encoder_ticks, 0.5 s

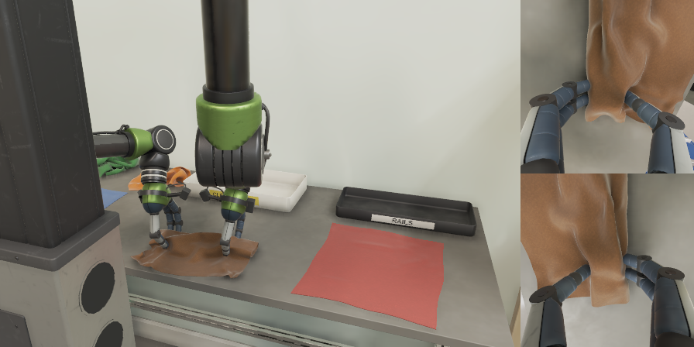R joints -16 -3 83 13 -113 7, 361 -95 25, 7 17 -98, 99 12 9, 44, tips 0 -31 144, 12 29 146, -12 31 146. L joints -21 -6 86 23 -107 26, 342 60 24, 11 -15 -98, -99 -12 -9, 44, tips 0 30 144, 12 -30 146, -12 -32 146. Torso joints 835. Base. Camera -478 -460 566, 88 30 -37, 32 -95 0
1862,2013,2990,2198,764,2130,44,0,-31,144,12,29,146,-12,31,146,1805,1979,3023,2312,834,2346,44,0,30,144,12,-30,146,-12,-32,146,835,0,0,2048

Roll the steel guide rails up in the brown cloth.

1861,2006,3007,2197,762,2131,29,0,0,133,12,6,139,-12,5,138,1803,1975,3036,2311,830,2350,29,0,0,133,12,-6,139,-12,-6,139,835,0,0,2048
